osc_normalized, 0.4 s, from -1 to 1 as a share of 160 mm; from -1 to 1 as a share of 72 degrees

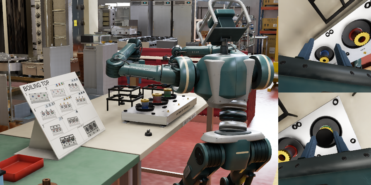R 537 110 969, 24 17 -95, 58 -81 0, 45. L 385 363 1012, 0 1 -100, 0 -100 -1, 55. Base. Camera -1756 911 1362, 95 -26 -18, -26 -97 0

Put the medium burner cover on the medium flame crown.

[0.003, 0.003, -0.029, 0.002, -0.001, 0.005, 0.36, 0.000, 0.000, 0.000, 0.000, 0.000, 0.000, 0.00, 0.000, 0.000, 0.000]
